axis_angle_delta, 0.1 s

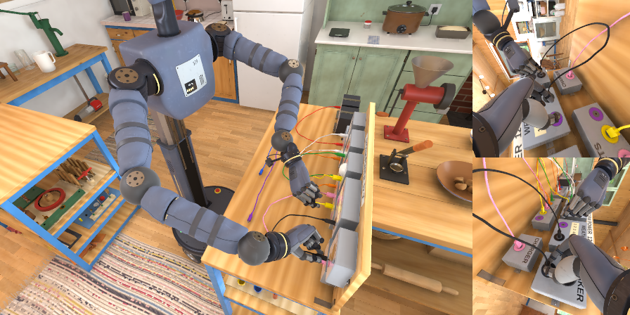R 732 -248 1033, 77 14 -62, -18 98 0, 0, tips 15 36 124, 16 57 125, 6 45 63, -10 43 56, -22 42 51. L 663 -81 1035, 80 17 -57, -21 98 0, 12, tips 15 -27 125, 15 -67 125, 6 -43 74, -10 -40 66, -21 -39 60. Base. Camera 746 -577 1691, -45 56 -70, 82 57 -7

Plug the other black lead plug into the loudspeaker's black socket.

right position: 0.9 0.1 0.1; rotation: 0.01 -0.66 -0.75 0.2; gripper: 0.0; thumb: 0.2 2.9 -1.3; index: 0.6 -2.8 -1.4; ring: -0.1 0.0 0.0; little: 0.0 0.0 0.0
left position: 0.1 0.1 -0.1; rotation: -0.21 0.98 0.02 0.1; gripper: 1.2; thumb: 0.0 0.0 0.0; index: 0.0 0.0 0.0; middle: 0.0 0.0 0.0; ring: 0.0 0.0 0.0; little: 0.1 0.0 -0.1
base: 0.0 0.0 0.0
